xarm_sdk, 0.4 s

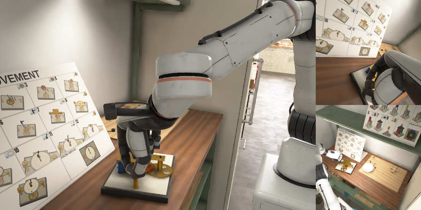R 455 464 66, 5 -3 -100, 78 -62 6, 0, tips 26 58 154, 27 76 157, 9 61 102, -14 57 91, -30 55 83. Camera 186 927 390, 40 -87 -29, -90 -44 7
arm.set_servo_cartesian([455.2, 463.6, 65.6, 176.5, -0.5, 51.5])
arm.set_gripper_position(0)
arm.move_thumb(25.9, 58.4, 153.8)
arm.move_index(26.6, 75.7, 157.0)
arm.move_middle(8.8, 60.7, 102.2)
arm.move_ring(-13.7, 57.2, 90.8)
arm.move_little(-30.4, 55.5, 82.5)

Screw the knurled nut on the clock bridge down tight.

arm.set_servo_cartesian([450.9, 460.5, 61.5, 176.5, -0.4, 51.1])
arm.set_gripper_position(125)
arm.move_thumb(24.5, 39.9, 154.4)
arm.move_index(22.6, 102.3, 155.8)
arm.move_middle(8.8, 61.7, 105.2)
arm.move_ring(-13.7, 57.2, 93.8)
arm.move_little(-30.4, 55.5, 84.5)
